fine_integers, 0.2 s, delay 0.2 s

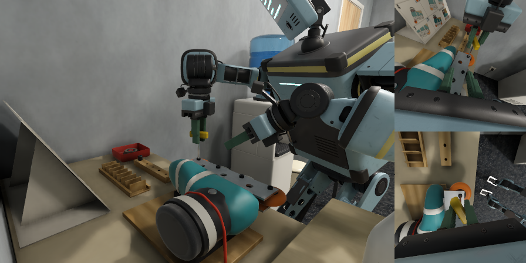R 530 10 162, 0 0 -100, -81 -59 0, 21. L 486 143 184, 44 -69 -58, -84 -54 1, 30. Base. Camera 770 632 357, -34 -91 -25, -94 35 1
52993,973,16241,27962,-14234,-38,2067,48557,14304,18395,21599,-11733,11048,2997,0,0,0

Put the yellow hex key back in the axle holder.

53067,1025,16026,26603,-16621,-21,7,48605,14334,18371,21597,-11726,11041,2997,0,12,0
